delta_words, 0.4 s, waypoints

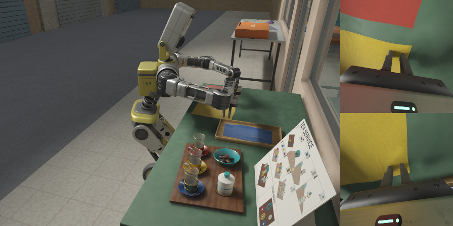R 343 742 1424, 0 100 0, 94 0 -33, 20. L 405 742 1604, 0 100 0, 94 0 -33, 20. Base. Camera 755, 0 45 89, 100 0 0

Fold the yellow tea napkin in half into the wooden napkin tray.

R left 10 up 13 away 3 tipaway 0 open 1 L left 11 up 13 away 4 tipaway 0 open 1 B500500500
